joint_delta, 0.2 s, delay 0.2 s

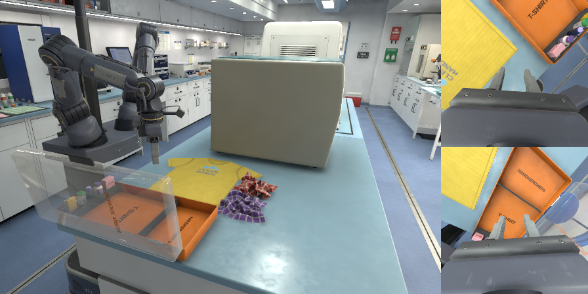R joints 22 38 23 73 -36 73 -30, 554 -327 237, 1 0 -100, 61 -79 0, 40. L joints -46 39 -2 117 -23 19 14, 348 -101 181, 19 -31 -93, -78 -63 6, 42. Torso joints 595. Base. Camera 1057 -1016 579, -35 87 -34, 93 38 2

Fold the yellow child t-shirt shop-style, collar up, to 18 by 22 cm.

R481510512513489495464500 L498477448486533582564500
